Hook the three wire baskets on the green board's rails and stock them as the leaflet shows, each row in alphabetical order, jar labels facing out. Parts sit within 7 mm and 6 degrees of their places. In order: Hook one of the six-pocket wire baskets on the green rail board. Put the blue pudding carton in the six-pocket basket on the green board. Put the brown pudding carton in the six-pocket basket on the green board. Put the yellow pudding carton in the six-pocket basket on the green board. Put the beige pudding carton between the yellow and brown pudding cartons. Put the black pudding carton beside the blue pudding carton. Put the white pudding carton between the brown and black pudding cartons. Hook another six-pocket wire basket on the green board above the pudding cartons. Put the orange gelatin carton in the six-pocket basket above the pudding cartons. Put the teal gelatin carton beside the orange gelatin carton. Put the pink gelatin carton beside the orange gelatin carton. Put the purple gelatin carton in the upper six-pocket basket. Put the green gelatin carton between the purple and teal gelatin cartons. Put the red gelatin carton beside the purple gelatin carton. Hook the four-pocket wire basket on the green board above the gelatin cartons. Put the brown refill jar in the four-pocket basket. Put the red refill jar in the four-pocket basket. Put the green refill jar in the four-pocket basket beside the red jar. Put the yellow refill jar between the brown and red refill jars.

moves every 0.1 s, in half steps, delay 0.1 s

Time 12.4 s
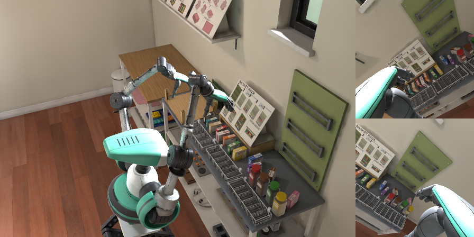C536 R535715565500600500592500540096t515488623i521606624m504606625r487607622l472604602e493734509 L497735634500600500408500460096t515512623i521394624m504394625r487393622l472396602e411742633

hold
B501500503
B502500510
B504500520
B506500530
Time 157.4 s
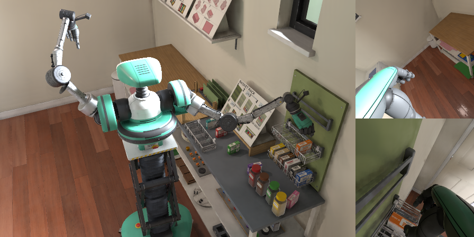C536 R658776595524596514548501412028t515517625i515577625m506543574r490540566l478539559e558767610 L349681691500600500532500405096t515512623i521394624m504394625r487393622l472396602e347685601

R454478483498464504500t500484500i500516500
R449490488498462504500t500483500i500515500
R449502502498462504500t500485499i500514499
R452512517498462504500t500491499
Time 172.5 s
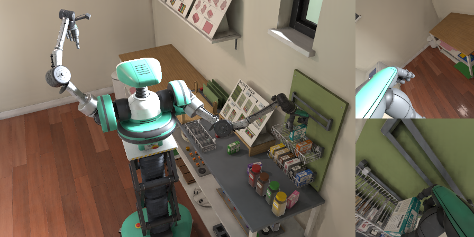C536 R651776605512598483592495538054t515501625i515594626m506545563r490543556l478542551e550768598 L349681691500600500532500405096t515512623i521394624m504394625r487393622l472396602e347685601

R521532514
R515542510500498502500
R508550505
R502552502
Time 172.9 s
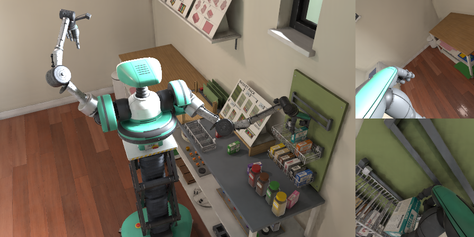C536 R655784608511598483592497540054t515501625i515594626m506545563r490543556l478542551e552769601 L349681691500600500532500405096t515512623i521394624m504394625r487393622l472396602e347685601

R498546500
R498538500
R500530500t499518500i501483501
R500522500
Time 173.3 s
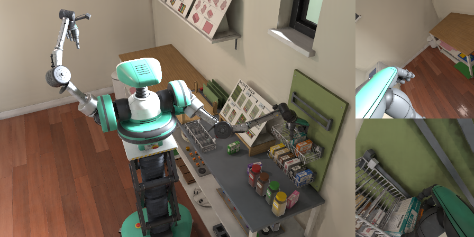C536 R655793608511598483592497540054t515501625i515594626m506545563r490543556l478542551e550774601 L349681691500600500532500405096t515512623i521394624m504394625r487393622l472396602e347685601

R500512500
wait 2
R498498500
Rt501513501i501487501
Rt500504501i500496501
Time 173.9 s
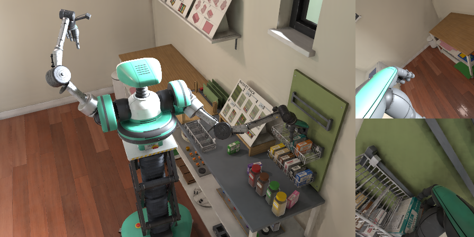C536 R655796608511598483592497540054t514501625i515594626m506545563r490543556l478542551e549775602 L349681691500600500532500405096t515512623i521394624m504394625r487393622l472396602e347685601

Rt500499500i500501500
Rt500499500
Rt500499500i500501500
Rt500498500i500502500
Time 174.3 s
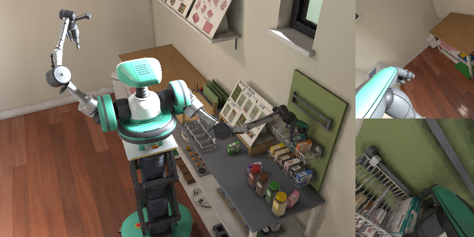C536 R655796608511598483592497540058t514498625i515597626m506545563r490543556l478542551e549775602 L349681691500600500532500405096t515512623i521394624m504394625r487393622l472396602e347685601

Rt500495500i500505500m500499502r500499501l500499501
Rt500494499m500499505r500499504l500498504
Rm500500506l500499503
Rt501498500m500500506r500499507l501498503
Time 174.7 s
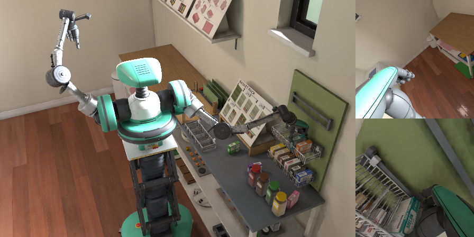C536 R655796608511598483592497540065t514493624i515601625m506544566r490541559l478540554e549775602 L349681691500600500532500405096t515512623i521394624m504394625r487393622l472396602e347685601

R500498500m500500505l501499504
R500482500m500499504r500499504
R500466502i500502499m500499503r500500502l500501503
R492456499l500500502
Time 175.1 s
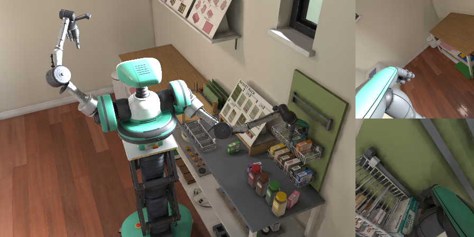C536 R655793608511598483592497540066t515491624i515600626m506544573r490540565l479539558e550775601 L349681691500600500532500405096t515512623i521394624m504394625r487393622l472396602e347685601

R479456494
R456468483
R437480473
R417484465500500502500
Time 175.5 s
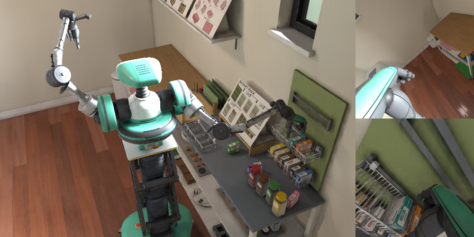C536 R648786605511598483592496540064t515491624i515598626m506543574r490540566l478539560e548774598 L349681691500600500532500405096t515512623i521394624m504394625r487393622l472396602e347685601

R406484459e441536467
R402486459e441538473
R406486461e449542490
R417488465e458536497
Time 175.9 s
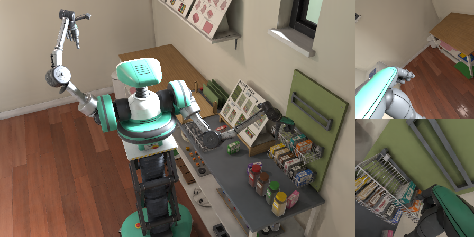C536 R629782597511598482592496540064t515491624i515598626m506543574r490540566l478539560e535781591 L349681691500600500532500405096t515512623i521394624m504394625r487393622l472396602e347685601

R435492473
R464496484
hold
hold
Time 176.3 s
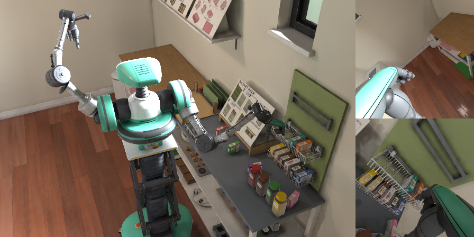C536 R617781592511598483592497540064t515491624i515598626m506543574r490540566l478539560e528787590 L349681691500600500532500405096t515512623i521394624m504394625r487393622l472396602e347685601

hold
hold
hold
B497500497
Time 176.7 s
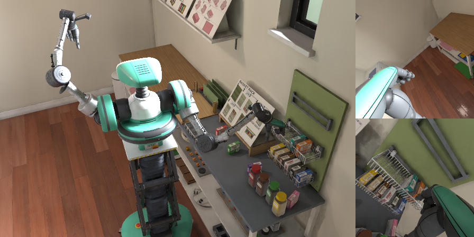C536 R618781592510598483592497540064t515491624i515598626m506543574r490540566l478539560e528787590 L349681691500600500532500405096t515512623i521394624m504394625r487393622l472396602e347685601

B487501488
B474501476
B461502465
B450504456
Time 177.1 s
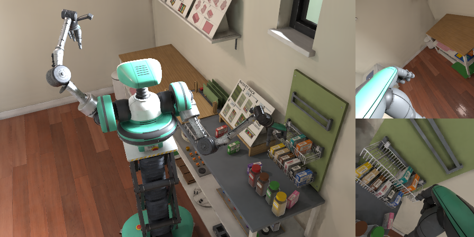C536 R617780578510598481594497535064t515491624i515598626m506543574r490540566l478539560e529787582 L354682691500600499527499404096t515512623i521394624m504394625r487393622l472396602e348685599

B442505449
B439505446
B440505446
B444505449
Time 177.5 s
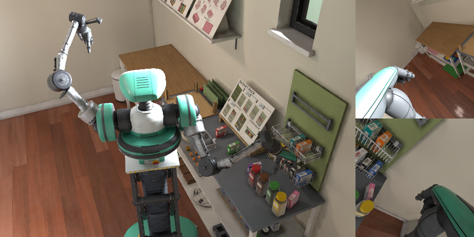C536 R616781525507598481598497521064t515491624i515598626m506543574r490540566l478539560e527787547 L372681676499600500512500401096t515512623i521394624m504394625r487393622l472396602e352685590

B451504455
R497496510 B461503464
B474501476
B488500489
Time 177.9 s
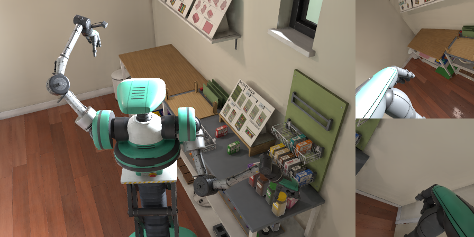C536 R606781486505598481600497509064t515491624i515598626m506543574r490540566l478539560e522787516 L383681665500600500500500400096t515512623i521394624m504394625r487393622l472396602e353685582

hold
hold
hold
hold
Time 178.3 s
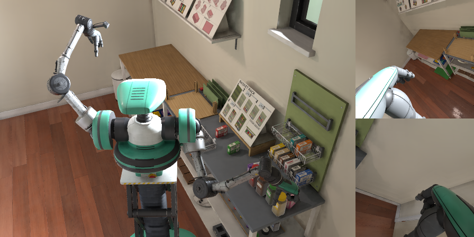C536 R606781485504598480600497508064t515491624i515598626m506543574r490540566l478539560e521787511 L385682667500600500499500400096t515512623i521394624m504394625r487393622l472396602e354685581

hold
hold
hold
hold
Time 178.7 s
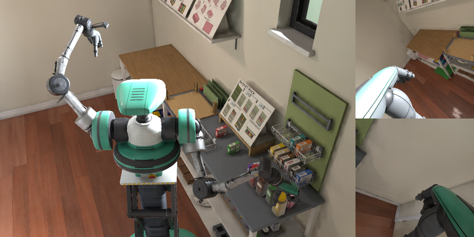C536 R606781484504598481600497508064t515491624i515598626m506543574r490540566l478539560e521787512 L385681665500600500499500400096t515512623i521394624m504394625r487393622l472396602e354685581

hold
R508506519500496500500t500498499i500506498
R518514534502492500500
R528524551504488500500t500499500
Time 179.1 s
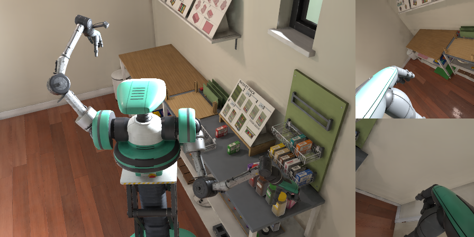C536 R607782487505598481600497510065t515491624i515599626m506543574r490540566l478539560e521787512 L385682666500600500499500400096t515512623i521394624m504394625r487393622l472396602e354685581

R537528568506484503500
R541532581506482503500
R545534585506482503500
R547536588506480501500
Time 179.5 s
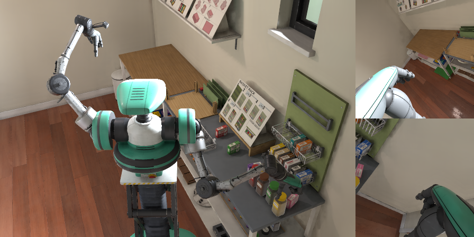C536 R615788502505599485598498521067t515490624i515600626m506543574r490540566l478539560e524790515 L385681666500600500499500400096t515512623i521394624m504394625r487393622l472396602e354685581

R547536588508480501500
R547538586508480503500
R547538584506480503500
R547542584506480503500
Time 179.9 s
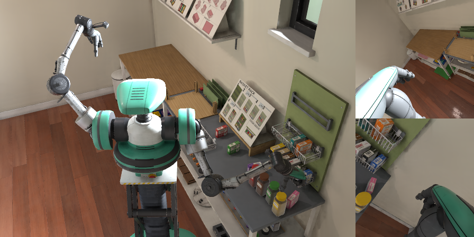C536 R625796521505599490594499535066t515490624i515600626m506543574r490540566l478539560e531793521 L385681666500600500499500400096t515512623i521394624m504394625r487393622l472396602e354685581

R545546582506482503500e532512534
R543552579506482503500
R542556577506480503500
R540562573506480503500
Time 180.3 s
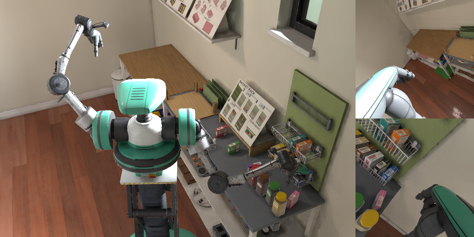C536 R634806539503600495588500548066t515490624i515600626m506543574r490540566l478539560e538795527 L385681666500600500499500400096t515512623i521394624m504394625r487393622l472396602e354685581

R539570569506480503500
R536576560506480503500
R530584554504482502500
R525592543504482502500
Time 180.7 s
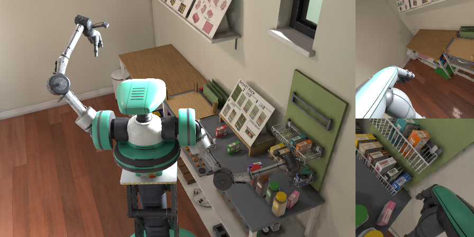C536 R642821553501600499580500561066t515490624i515600626m506543574r490540566l478539560e543796534 L385681666500600500499500400096t515512623i521394624m504394625r487393622l472396602e354685581

R519596530504484502500
R512594517502490502500
R507586509
R502572502
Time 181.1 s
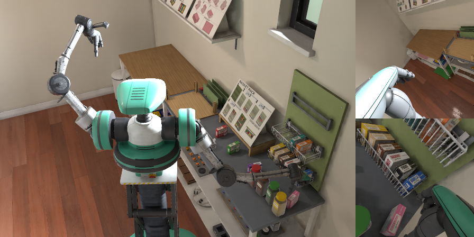C536 R646841560499600501573501568066t515490624i515600626m506543574r490540566l478539560e547796540 L385681666500600500499500400096t515512623i521394624m504394625r487393622l472396602e354685581

R498552500
R498528498
hold
R500500500
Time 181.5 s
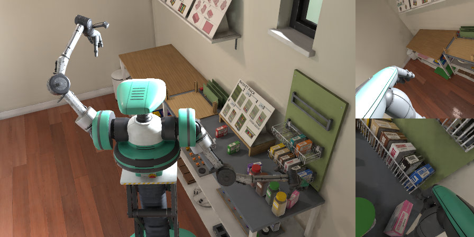C536 R646851560499600501574500568066t515490624i515600626m506543574r490540566l478539560e547798542 L385681666500600500499500400096t515512623i521394624m504394625r487393622l472396602e354685581

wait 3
R500500498
R500500496
hold
hold
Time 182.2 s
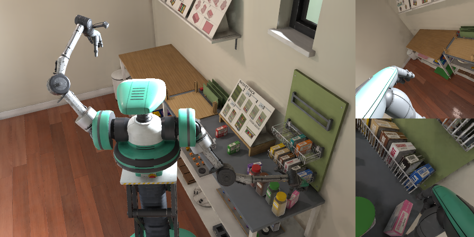C536 R646851559499600501574500568066t515490624i515600626m506543574r490540566l478539560e548798542 L385681666500600500499500400096t515512623i521394624m504394625r487393622l472396602e354685581

hold
R501514506
R501528510502498500500
R501536510
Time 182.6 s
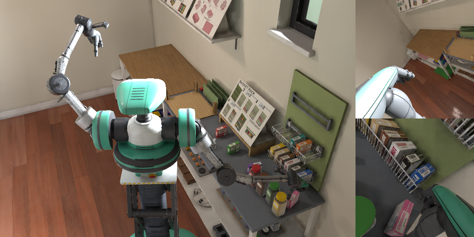C536 R646853560499600501573500568066t515490624i515600626m506543574r490540566l478539560e548798542 L385681666500600500499500400096t515512623i521394624m504394625r487393622l472396602e354685581

R501536506
R502532502
R500524500
R498512500
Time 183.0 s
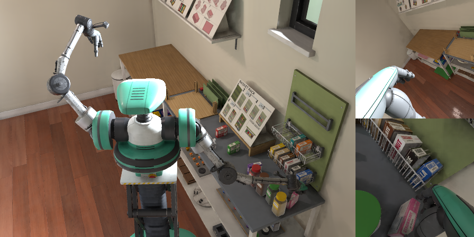C536 R646860561499600502573500568066t515490624i515600626m506543574r490540566l478539560e549798545 L385681666500600500499500400096t515512623i521394624m504394625r487393622l472396602e354685581

hold
hold
R500500500
Rt500504501i499500500
Rt500507501i500497500
